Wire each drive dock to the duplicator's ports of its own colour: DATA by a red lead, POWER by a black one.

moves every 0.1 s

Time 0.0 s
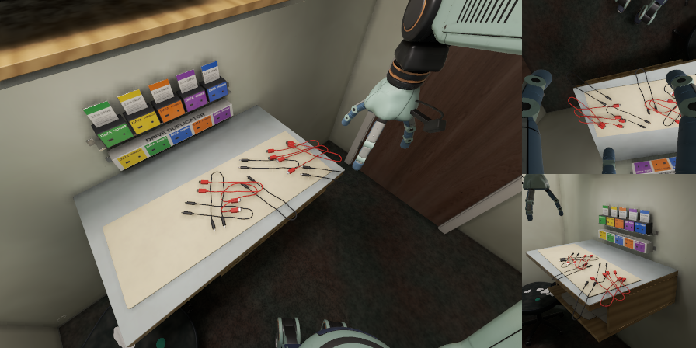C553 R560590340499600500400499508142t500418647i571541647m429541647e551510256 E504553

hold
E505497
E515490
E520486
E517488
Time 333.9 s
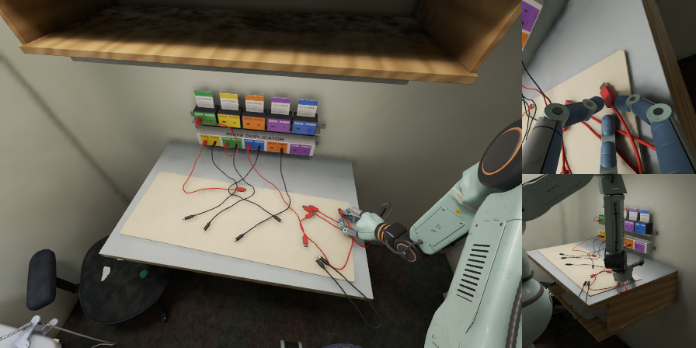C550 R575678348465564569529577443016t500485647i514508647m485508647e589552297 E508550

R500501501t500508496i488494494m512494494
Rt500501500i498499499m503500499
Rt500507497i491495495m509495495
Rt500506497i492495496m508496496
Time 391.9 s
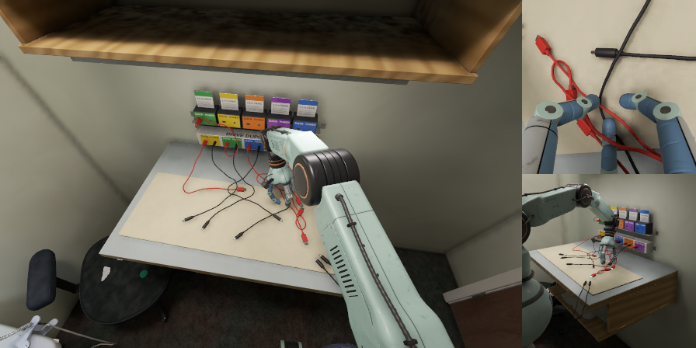C550 R519677365519588457465547581029t500478646i519512647m480511647e528582318 E508550

R500496500m501499500
R500492500
R502488500
R505486501
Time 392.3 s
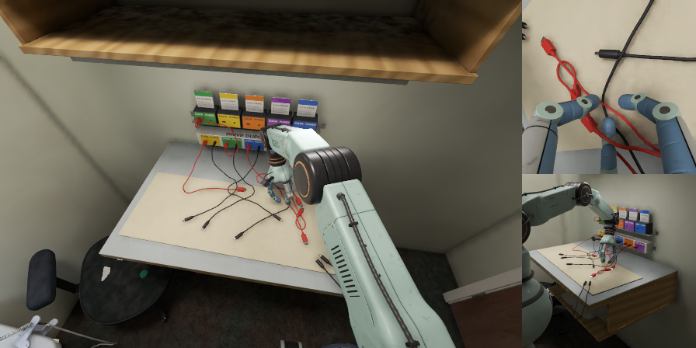C550 R520674365519588457465547581028t500478646i519511647m481511647e528580317 E508550

R517488503500503500500
R528493504500505500500
R529498508500504500500
R522501510
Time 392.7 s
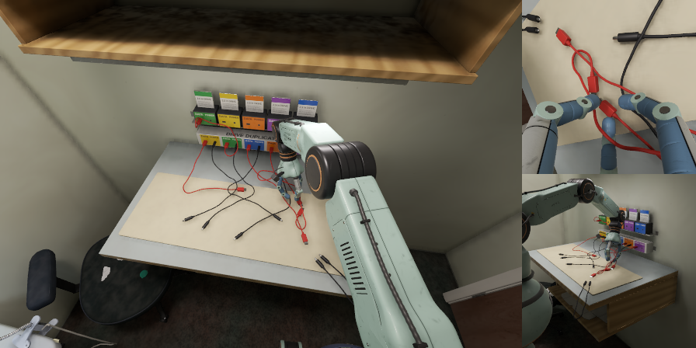C550 R529670367516588456469547583027t500478646i519511647m481511647e534578318 E508550

R511501507
hold
R500500500
hold
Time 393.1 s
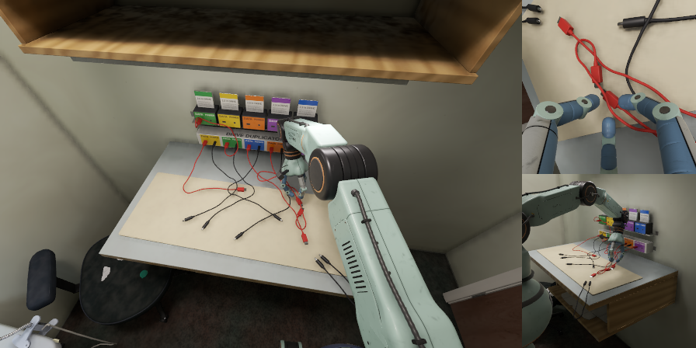C550 R532670369517588456469547583027t500478646i519511647m481511647e536580318 E508550

R503500500
R519497500500498500500
R534494501500496500500
R530501503500497500500
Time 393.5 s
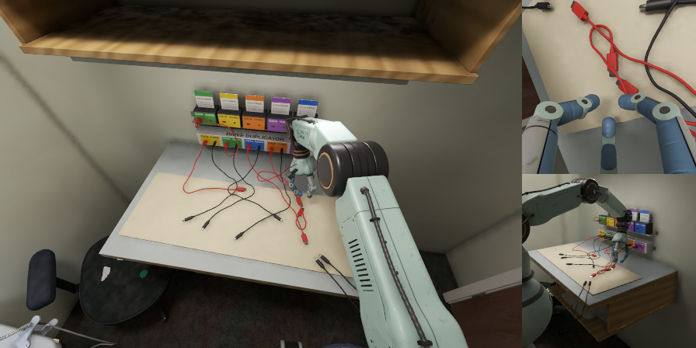C550 R541669369518588457466547582027t500478646i518511647m481511647e539578318 E508550

R517510504
R506514503
R501513501
R498509499
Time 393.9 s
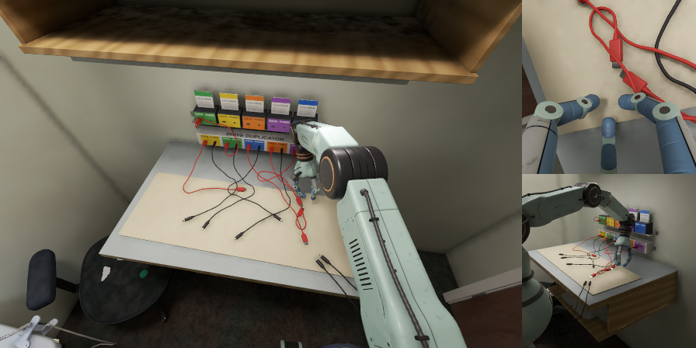C550 R544674370518588457466547581027t500478646i518511647m481511647e541582319 E508550

R495505498
R492501497
R491499496
R490498495
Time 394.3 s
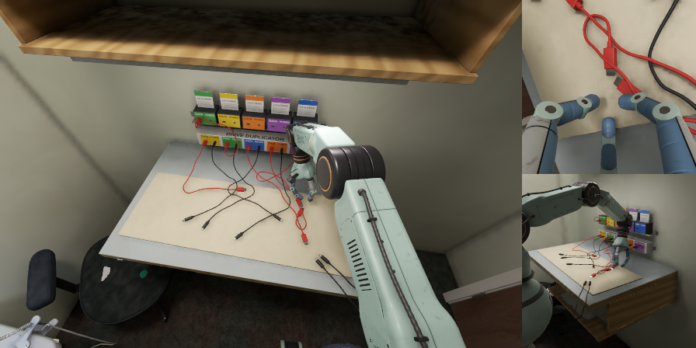C550 R541675369518588457466547581027t500478646i518511646m481511647e540581319 E508550

R490499495
R490500496
R491501496
R492502497
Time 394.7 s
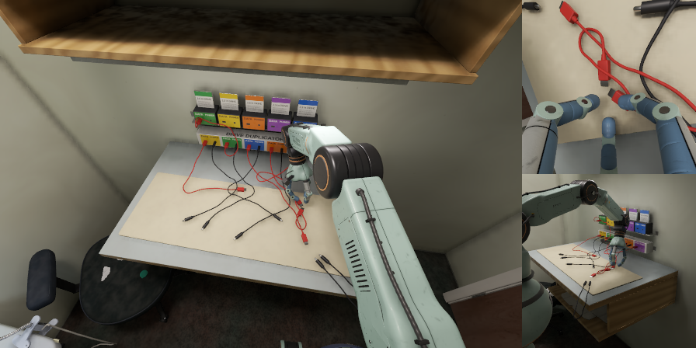C550 R537675367518588457466547581027t500478646i518511646m481511647e538579318 E508550

R493503498
R495505498
R496506498i502501501
R497507498i504502502
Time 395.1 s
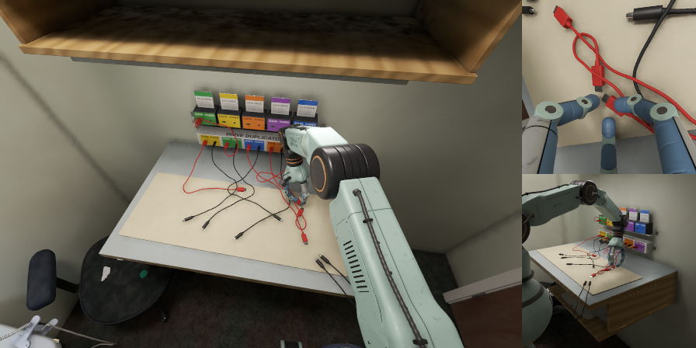C550 R535676367518588457466547581023t500478646i514508644m481511647e536579318 E508550

R499508498i506504504
Ri508506505
R501505499i509510506
hold
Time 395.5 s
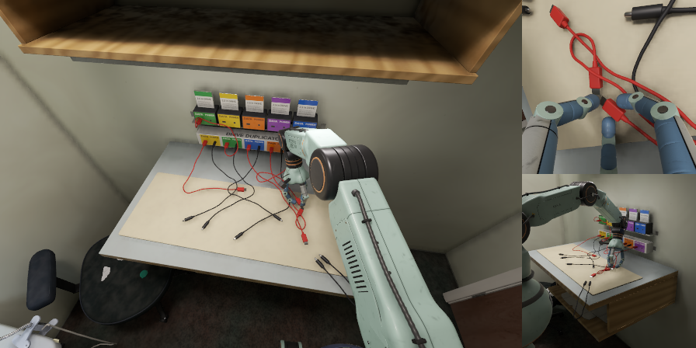C550 R534678366518588457466547581026t500478646i518509647m482510646e536580319 E508550

R500501500i503505501
hold
hold
Rm499501500
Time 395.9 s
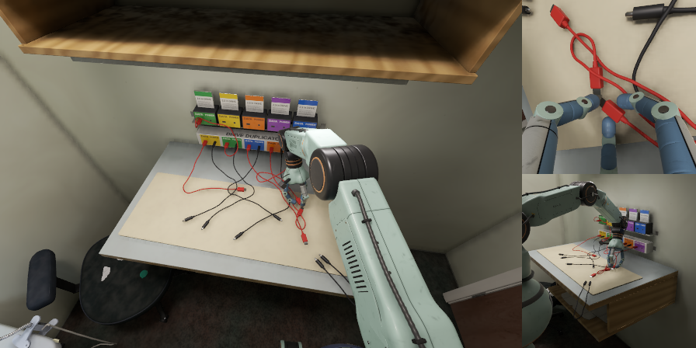C550 R534678366518588457466547581026t500478646i518509646m482510646e536580319 E508550

Ri503506502
Rm499501501
Rm499501501
Ri503506502
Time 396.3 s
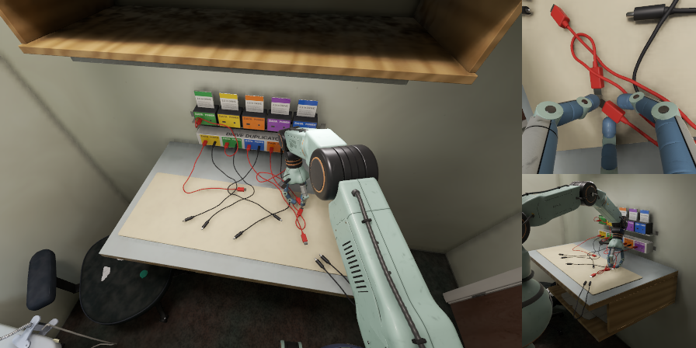C550 R534678366518588457466547581026t500478646i518509646m482511646e536580319 E508550

Ri503507502
Rm498501501
hold
Ri503507502
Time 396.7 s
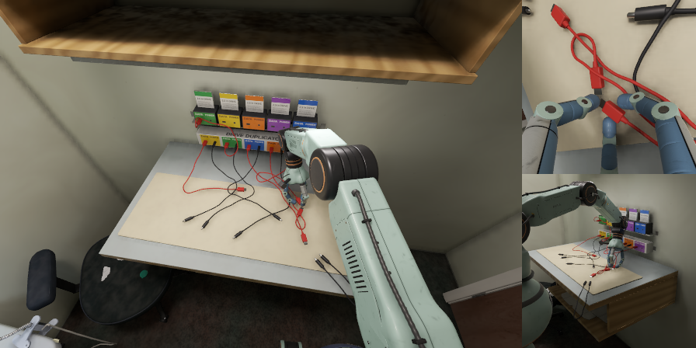C550 R534678366518588457466547581026t500478646i518510646m482511646e536580319 E508550

hold
Ri503508502m497501501
hold
hold
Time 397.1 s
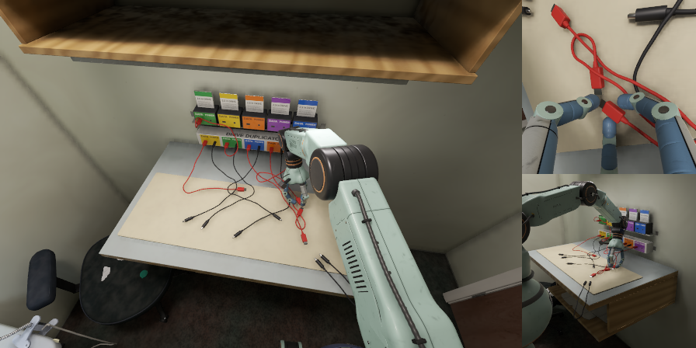C550 R534678366518588457466547581026t500478646i518510646m482511646e536580319 E508550

R500502501500500500500i503508502
hold
hold
Ri503509502m497500502
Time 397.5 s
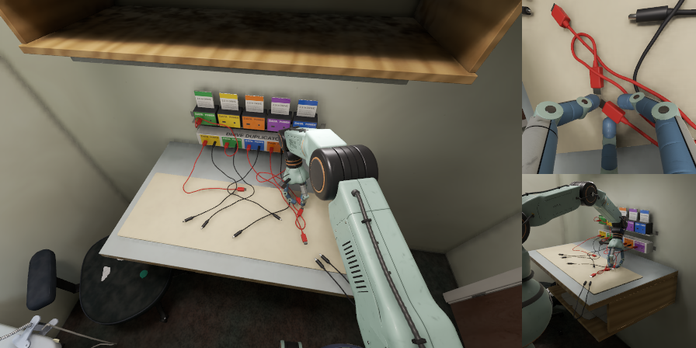C550 R534678366518588457465547581027t500478646i518510647m482511646e536580319 E508550

hold
hold
hold
Ri503509502
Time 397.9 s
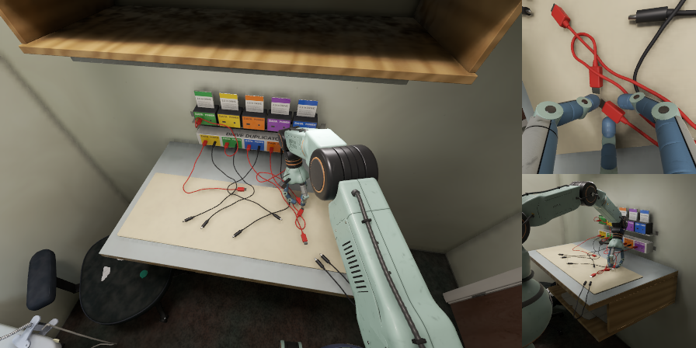C550 R534678366518588457465547581026t500478646i518510647m482510647e536580319 E508550

hold
Rm497501501
Ri503510502
hold
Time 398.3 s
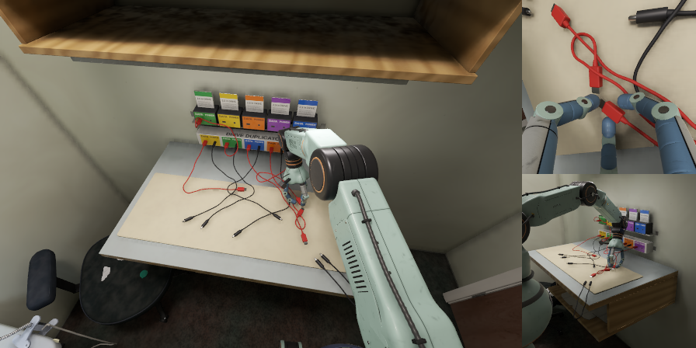C550 R534678366518588457465547581027t500478646i518510647m482510647e536580319 E508550

hold
hold
hold
hold
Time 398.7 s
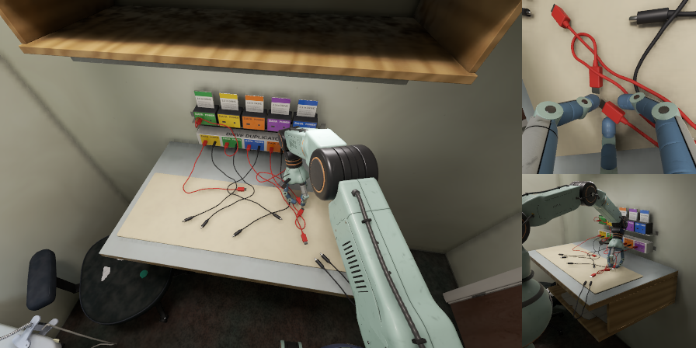C550 R534678366518588457465547581027t500478646i518510647m481510647e536580319 E508550

Ri503510502
hold
hold
hold
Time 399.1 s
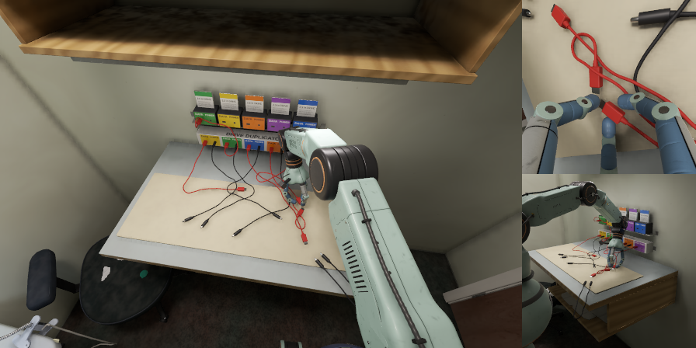C550 R534678366518588457465547581027t500478646i518510647m481511647e536580319 E508550

hold
Ri503511502m498501501
hold
hold
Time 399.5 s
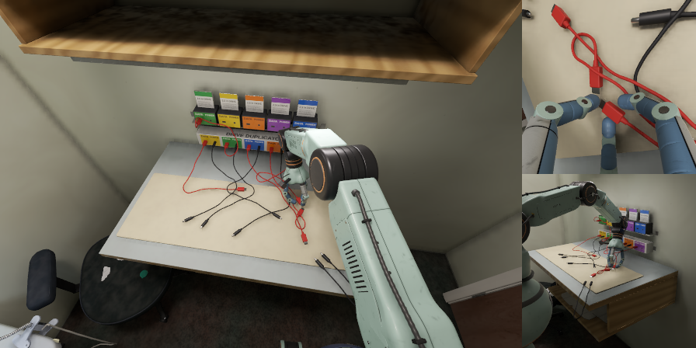C550 R534678366518588457465547581027t500478646i518510647m481511647e536580319 E508550

hold
hold
hold
hold
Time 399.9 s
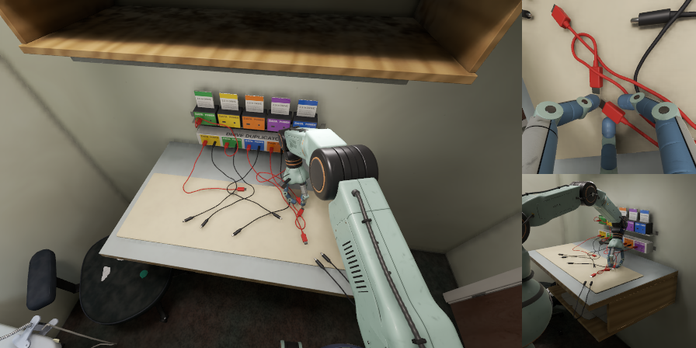C550 R534678366518588457465547581027t500478646i518510647m481511647e536580319 E508550

Rm498501500
hold
hold
R499502500m499501501
